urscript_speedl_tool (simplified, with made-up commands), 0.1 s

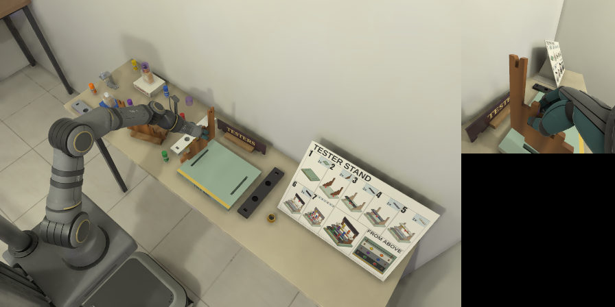R -99 1024 791, 34 83 45, 81 -1 -58, 3, tips 15 33 103, 18 49 103, 4 48 102. Base. Camera 1171, 0 83 56, 100 0 0

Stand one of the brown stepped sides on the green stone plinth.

speedl(in_tool([-0.003, 0.001, 0.007, -0.05, -0.02, 0.00]), a=5)
rq_move(255)
set_thumb([0.000, 0.000, 0.000])
set_index([0.000, 0.000, 0.000])
set_middle([0.000, 0.000, 0.000])
set_base([0.000, 0.000, 0.00])
